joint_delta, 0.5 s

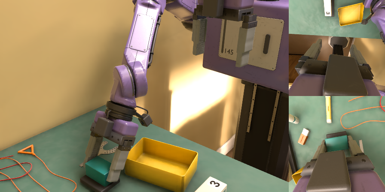R joints 120 -10 26 69 -41 -34 56, 671 -10 37, 49 8 -87, 16 -99 0, 68. L joints 152 27 50 95 -6 -103 79, 460 127 293, 0 0 -100, 0 -100 0, 94. Torso joints 662. Camera 955 462 463, -60 -68 -41, -75 66 0

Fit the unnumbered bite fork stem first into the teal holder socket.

R494613556556455533312490 L501501500502500500501500
